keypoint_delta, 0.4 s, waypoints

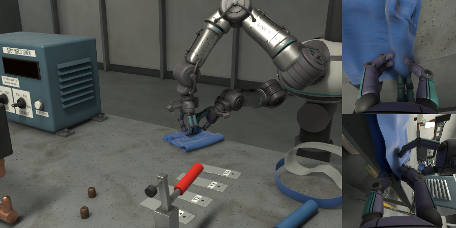R 67 399 1018, -74 31 -60, -29 -95 -13, 0, tips 0 -5 96, 8 3 97, -8 5 97. L 40 398 986, 0 100 0, -55 0 84, 15, tips 0 13 96, 8 -13 96, -8 -13 97. Camera 1272, -1 33 94, 100 2 0

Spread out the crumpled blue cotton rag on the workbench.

R500500500505516502495484498t500491500i500510499m500508500 L500502501497500502503500495t500502501i500499500m500500500
